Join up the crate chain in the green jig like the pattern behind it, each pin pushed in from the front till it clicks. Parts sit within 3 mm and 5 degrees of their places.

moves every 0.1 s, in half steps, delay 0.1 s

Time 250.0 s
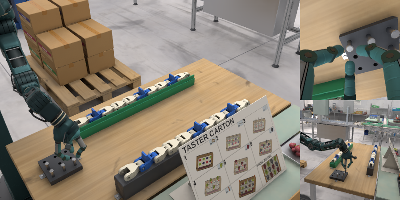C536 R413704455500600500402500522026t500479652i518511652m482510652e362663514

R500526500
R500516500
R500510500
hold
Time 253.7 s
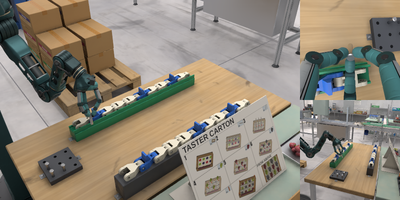C536 R426689500515579441401510488010t500488652i512507652m488507652e367697551

R516492582468486497500
R514498584468484497500
R514504586468484495500
R512512586468484495500
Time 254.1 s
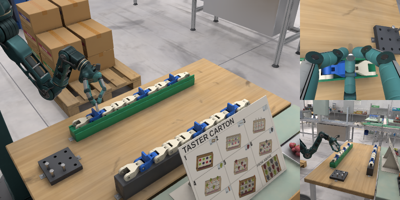C536 R429687514523565428403508477010t500488652i512507652m488507652e363705566

R512518584466482497500
R510524582466482497500
R510530580468482495500
R512534578470482495500
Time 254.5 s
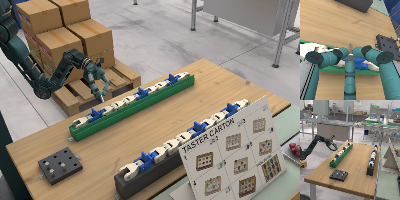C536 R432691534536543417408503462010t500488652i512507652m488507652e351712579

R514538574468482497500
R516540568468482497500
R521546563468482497500
R527552557468482497500
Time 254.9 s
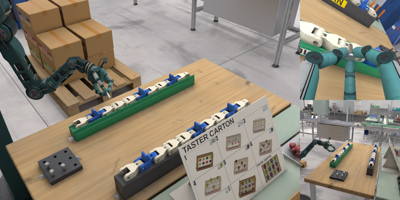C536 R436698549547523415413495451010t500488652i512507652m488507652e337716584

R535554545468482497500
R539550531472482497500
R534540519480486498500
R524528509486490500500
